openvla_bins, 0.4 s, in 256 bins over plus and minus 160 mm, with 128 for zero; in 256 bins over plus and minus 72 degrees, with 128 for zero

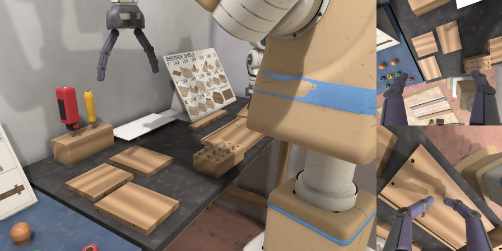R 249 -13 1113, 0 94 34, 15 34 -93, 18, tips 0 -19 146, 0 16 143. L -141 -131 703, 0 94 35, 76 -23 61, 126, tips 0 74 146, 0 -74 147. Base. Camera 430, 0 -93 -36

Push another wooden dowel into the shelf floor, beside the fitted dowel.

127 116 124 128 128 128 50 128 128 128 128 130 129 118 151 136 128 107 120 202 128 121 130 128 139 131 128 128 128
